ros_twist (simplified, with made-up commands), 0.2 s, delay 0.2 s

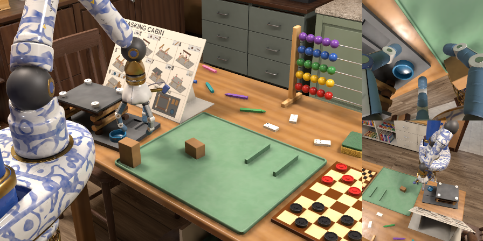R 386 -102 81, -2 1 -100, -99 -11 2, 75, tips 0 -46 146, 39 23 147, -40 23 147. Base. Camera -785 -801 840, 79 37 -48, 41 -91 -4

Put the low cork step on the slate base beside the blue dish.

twist: {linear: {x: -0.003, y: -0.108, z: -0.004}, angular: {x: 0.02, y: 0.02, z: 1.70}}
gripper: {position: 0.076}
thumb: {thumb_x: 0.000, thumb_y: 0.000, thumb_z: 0.000}
index: {index_x: 0.000, index_y: 0.000, index_z: 0.000}
middle: {middle_x: 0.000, middle_y: 0.000, middle_z: 0.000}
cmd_vel: {linear: {x: 0.000, y: 0.000}, angular: {z: 0.00}}
